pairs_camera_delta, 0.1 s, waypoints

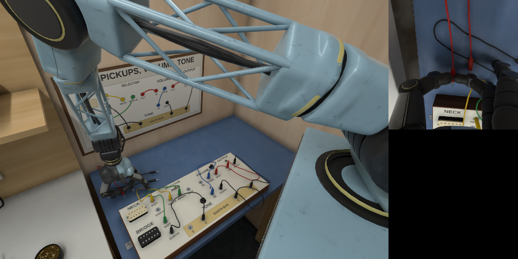R -292 255 834, -2 81 58, 77 -35 52, 2, tips 0 -14 157, 30 95 176, 0 11 159, -30 95 176. Base. Camera 724, 2 -81 -59

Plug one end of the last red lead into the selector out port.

position x=-2 y=+13 z=-2 rotation rx=-0.1 ry=-0.2 rz=+0.1 grip=-2 thumb thumb_x=+0 thumb_y=+16 thumb_z=-10 index index_x=+0 index_y=+0 index_z=+0 middle middle_x=+0 middle_y=-26 middle_z=-19 ring ring_x=+0 ring_y=+0 ring_z=+0 | base forward=+0 left=+0 turn_left=+0.0
